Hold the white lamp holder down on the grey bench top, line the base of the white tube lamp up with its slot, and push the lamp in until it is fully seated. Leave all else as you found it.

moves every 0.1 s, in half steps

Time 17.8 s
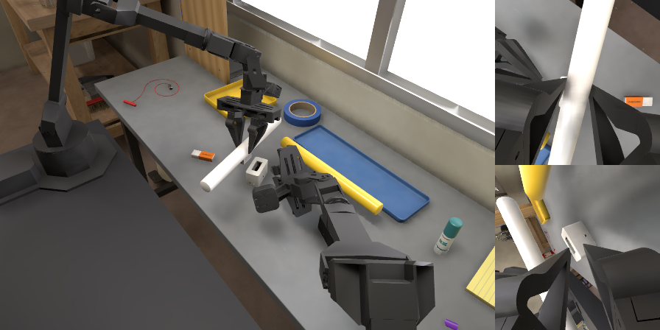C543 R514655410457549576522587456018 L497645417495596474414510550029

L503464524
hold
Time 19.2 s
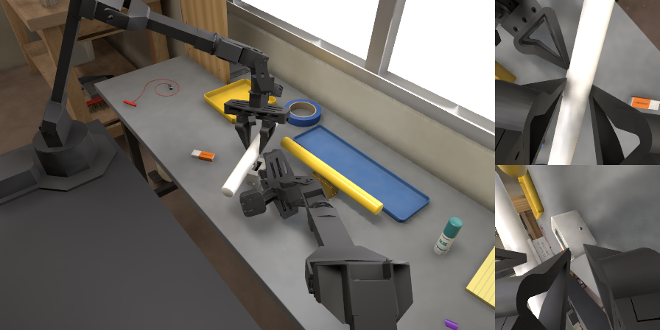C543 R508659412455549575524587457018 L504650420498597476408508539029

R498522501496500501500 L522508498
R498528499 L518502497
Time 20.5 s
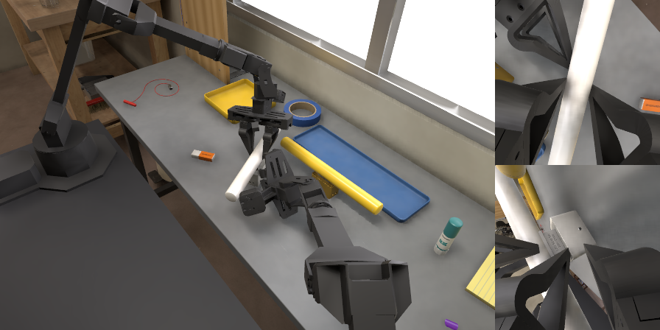C543 R508659413455549575523587457019 L505653420498597475409509540029

L499518502499500498500
L494528502501500502500
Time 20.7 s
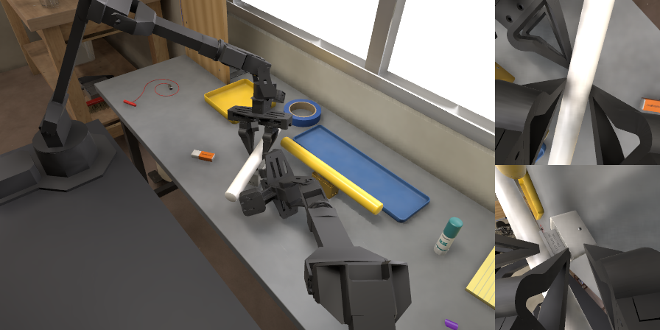C543 R508659413456549575523587457019 L505654420499597474409510540029

R496526495 L492538500501500504500
L490540501
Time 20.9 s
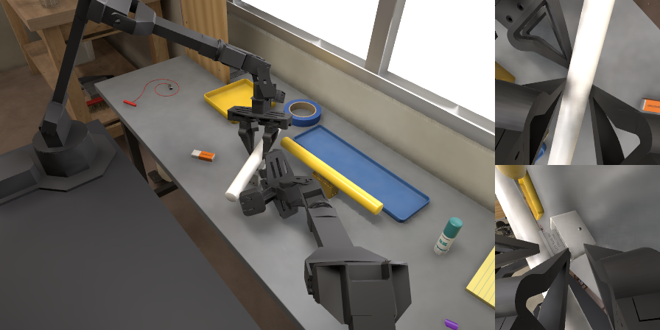C543 R508659413456549575523587457019 L506654420500597474409510540029

hold
hold
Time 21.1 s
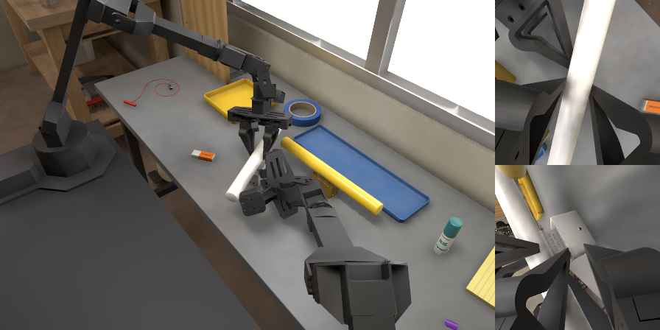C543 R508659413456549575523587457019 L506654420500597474409511539029

hold
L496512499501500502500
L504486499501500496500
L506468500500500492500
L505454503501500489500
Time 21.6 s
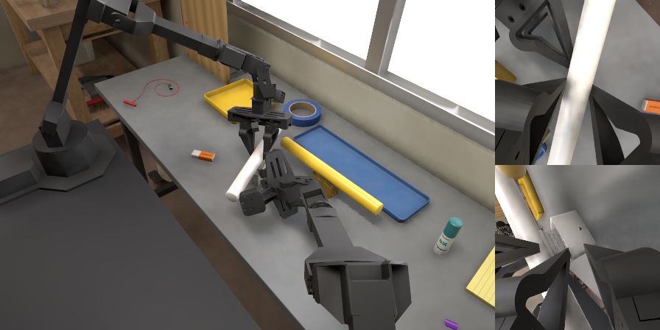C543 R508659413456549575523587457019 L506654420501597474409511540029

L505450503
L503450503499500490500
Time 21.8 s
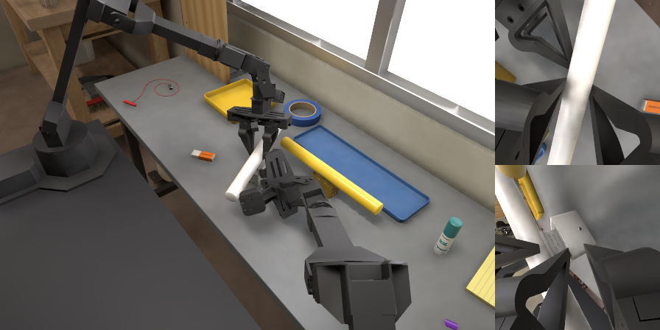C543 R508659413456549575523587457019 L505653420500597474409511540029

L505450503
hold
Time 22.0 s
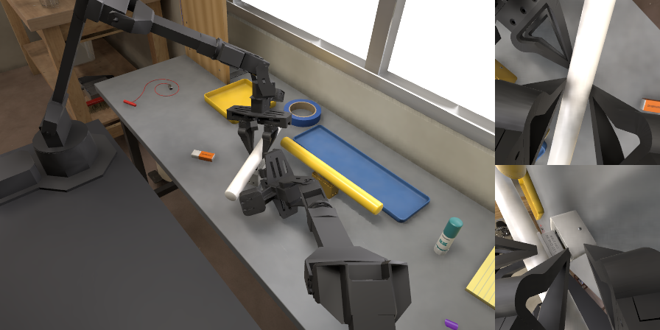C543 R508659413456549575523587457019 L505653420501597474409511540029

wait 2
L500476500499500496500
L498494499500500500500
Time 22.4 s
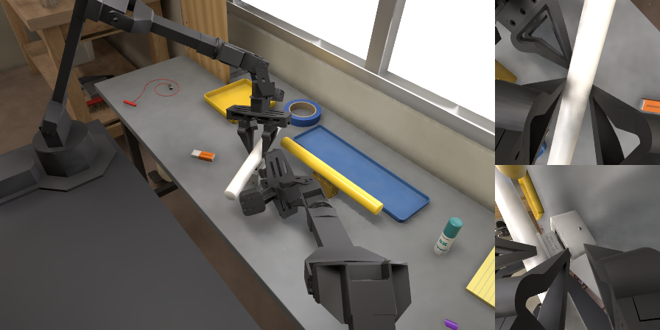C543 R508659413456549575523587457019 L505653420501597474409511540029

L496500499498500501500
L498502499
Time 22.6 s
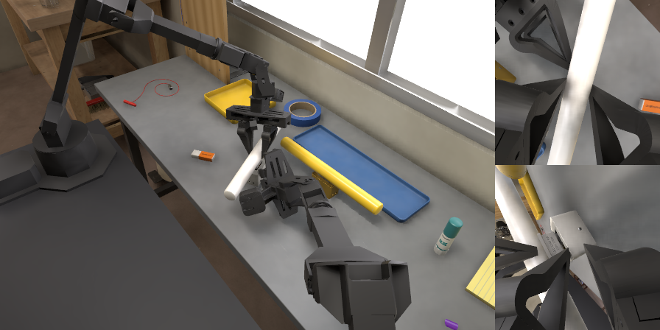C543 R508659413456549575523587457019 L505653420500596474409511540029

L498504499499500502500
L498506501
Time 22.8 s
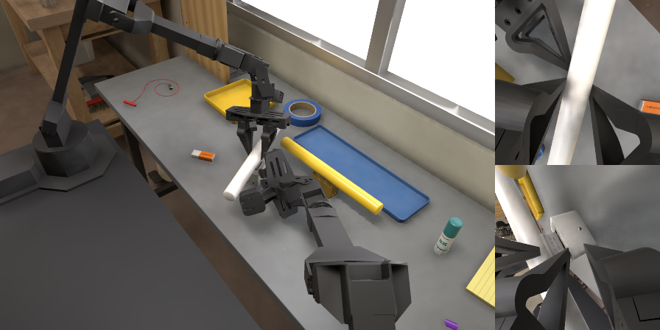C543 R508659413456549575523587457019 L504654420500596473409510540029

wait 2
L505500503499498498500
L507502504501498498500
hold
L507504504
L507508502
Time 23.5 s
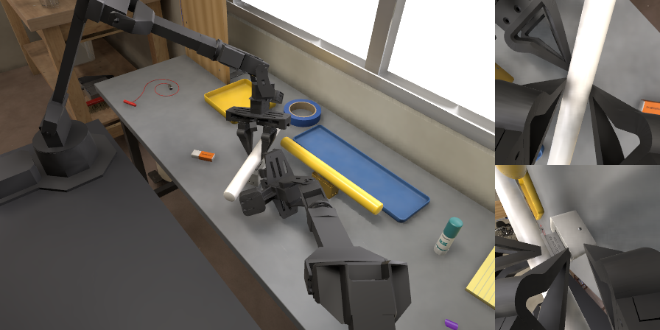C543 R508659413456549575523587457019 L505654420500596473409511539029

L507510502
hold
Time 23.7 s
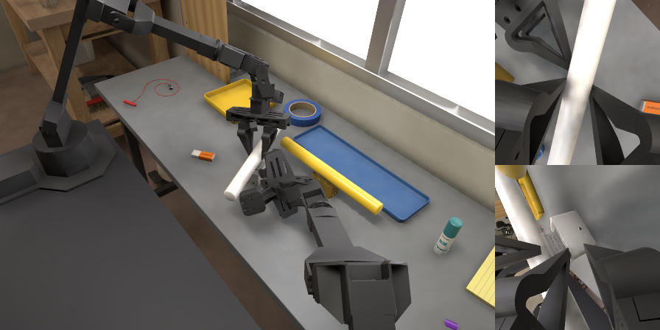C543 R508659413456549575523587457019 L505654420500596474409511539029

L504510501
hold
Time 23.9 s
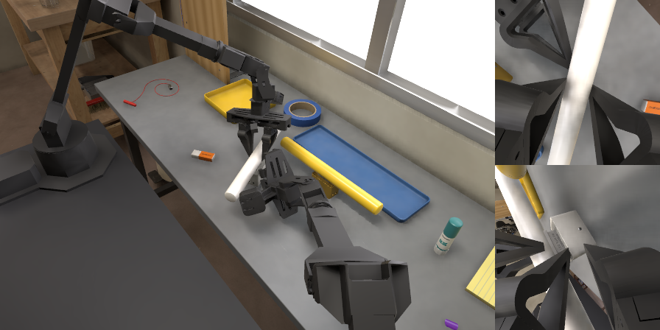C543 R508659413456549575523587457019 L505655420500597474409511539029

hold
L508484500500500492500
L510472499500500485500
